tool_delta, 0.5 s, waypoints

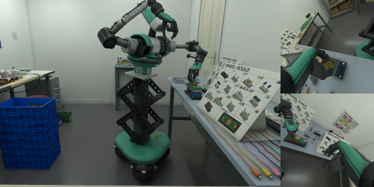R 167 -39 1137, 1 100 0, 97 -1 -24, 24, tips 15 27 125, 23 66 126, 6 67 125, -10 40 66, -21 39 59. L 397 259 1377, 2 100 0, 65 -1 76, 31, tips 15 -24 124, 24 -69 125, 7 -71 125, -10 -41 62, -22 -40 56. Base. Camera 1164, 0 26 97, 100 -2 0

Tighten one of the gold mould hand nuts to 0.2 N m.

R500500500500500501499t500500500i500500500m500499500r500500500l500500500 L501499499500500415501t500500500i500500500m500501500r500500502l500500502 B500500500
